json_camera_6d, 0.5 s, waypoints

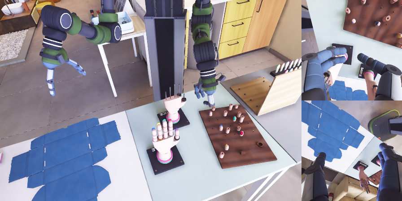R -334 -77 742, 9 70 71, 56 -63 54, 126, tips 0 -75 146, 12 74 147, -12 74 147. L 239 0 847, 5 60 80, 31 75 -59, 24, tips 0 21 130, 12 -20 130, -12 -20 131. Base. Camera 792, -10 -70 -71
{"right": {"position": [-0.334, -0.077, 0.742], "rotation": [-0.821, -0.350, 0.451, 0.563, -0.627, 0.539], "gripper": 0.126, "thumb": [0.000, -0.075, 0.146], "index": [0.012, 0.074, 0.147], "middle": [-0.012, 0.074, 0.147]}, "left": {"position": [0.239, 0.000, 0.847], "rotation": [0.950, -0.274, 0.149, 0.308, 0.748, -0.588], "gripper": 0.024, "thumb": [0.000, 0.021, 0.130], "index": [0.012, -0.020, 0.130], "middle": [-0.012, -0.020, 0.131]}, "base": [0.000, 0.000, 0.000]}

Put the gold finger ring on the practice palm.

{"right": {"position": [-0.333, -0.077, 0.741], "rotation": [-0.821, -0.350, 0.451, 0.563, -0.627, 0.538], "gripper": 0.126, "thumb": [0.000, -0.075, 0.146], "index": [0.012, 0.074, 0.147], "middle": [-0.012, 0.074, 0.147]}, "left": {"position": [0.418, 0.115, 0.807], "rotation": [0.847, -0.434, 0.307, 0.531, 0.657, -0.536], "gripper": 0.024, "thumb": [0.000, 0.020, 0.130], "index": [0.012, -0.020, 0.130], "middle": [-0.012, -0.020, 0.131]}, "base": [0.000, 0.000, 0.000]}
